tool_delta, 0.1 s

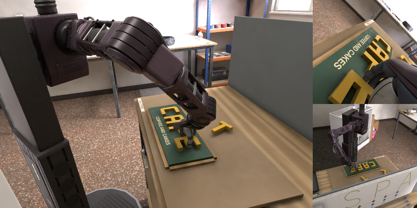R 78 443 576, 0 100 0, -21 0 98, 41, tips 14 12 104, 19 66 105, 3 66 105, -10 66 102, -23 59 92. Base. Camera 1341, -3 45 89, 100 7 0

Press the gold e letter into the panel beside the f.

R500500501500500500480t499500500i500499500m500499500r500499500l500499500 B500500500
